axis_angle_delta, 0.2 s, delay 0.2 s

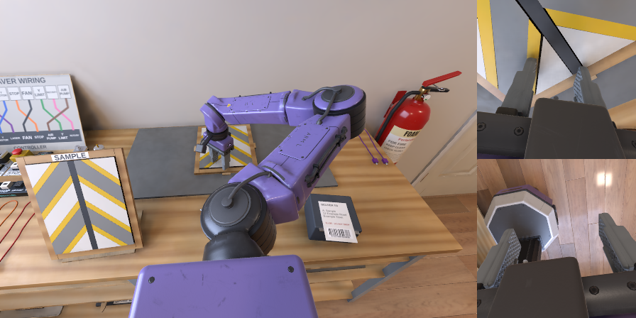R 377 -312 146, 0 0 -100, 0 -100 0, 94. L 28 626 37, 0 0 -100, 71 -71 0, 46. Base. Head 86 45. Camera 56 81 594, 5 71 -71, 100 -7 0

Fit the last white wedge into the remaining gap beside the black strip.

right position: 0.0 0.0 0.0
left position: 0.0 -0.6 2.8; rotation: -0.02 0.01 1.00 2.0; gripper: 8.6
base: 0.0 0.0 0.0
